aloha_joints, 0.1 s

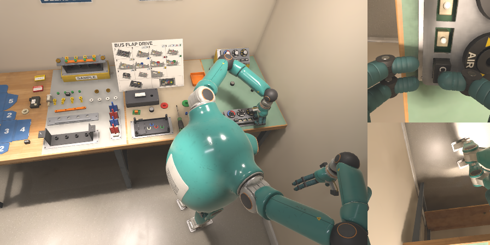R joints 1 133 20 126 -49 74 62, 288 -300 244, -1 0 -100, -93 36 0, 126, tips 0 -75 146, 12 74 147, -12 74 147. L joints 77 58 -72 113 -97 84 145, 407 164 40, 2 1 -100, 28 96 1, 17, tips 0 17 123, 12 -18 131, -12 -17 130. Torso joints 485. Base. Camera -433 -336 1217, 30 46 -83, 89 -44 8
[1.352, 1.006, -1.260, 1.970, -1.700, 1.469, 2.537, 0.14, 0.000, 0.017, 0.123, 0.012, -0.018, 0.131, -0.012, -0.017, 0.130, 0.024, 2.318, 0.345, 2.203, -0.850, 1.295, 1.078, 1.00, 0.000, -0.075, 0.146, 0.012, 0.074, 0.147, -0.012, 0.074, 0.147, 0.485, 0.000, 0.000, 0.000]

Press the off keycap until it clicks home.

[1.337, 0.994, -1.269, 1.961, -1.709, 1.444, 2.530, 0.15, 0.000, 0.020, 0.134, 0.012, -0.017, 0.131, -0.012, -0.017, 0.130, 0.042, 2.311, 0.344, 2.200, -0.851, 1.306, 1.080, 1.00, 0.000, -0.075, 0.146, 0.012, 0.074, 0.147, -0.012, 0.074, 0.147, 0.484, 0.000, 0.000, 0.000]
